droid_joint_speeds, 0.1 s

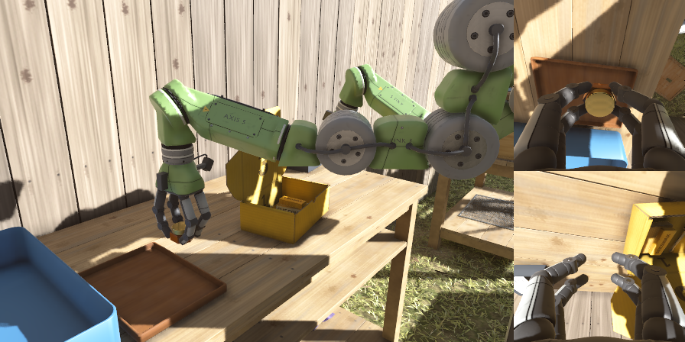R joints 0 -37 73 86 137 124 46, 480 -196 138, 37 1 -93, -2 100 0, 36, tips 18 -26 146, 18 26 146, -18 26 146, -18 -26 146. L joints 21 4 72 31 50 -134 24, 537 374 115, 1 0 -100, -100 8 -1, 23, tips 19 21 146, 18 -19 146, -18 -21 146, -18 21 146. Torso joints 707. Base. Camera 30 887 480, 51 -80 -32, -84 -54 0

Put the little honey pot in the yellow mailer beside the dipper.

[0.00, 0.00, 0.00, 0.00, 0.00, 0.00, 0.00, 0.71, 0.000, 0.000, 0.000, 0.000, 0.000, 0.000, 0.000, 0.000, 0.000, 0.000, 0.000, 0.000, -0.52, -0.86, 0.79, 0.14, 0.06, -0.11, 0.77, 0.93, 0.000, 0.000, 0.000, 0.000, 0.000, 0.000, 0.000, 0.000, 0.000, 0.000, 0.000, 0.000, 0.000, 0.000, 0.000, 0.00]
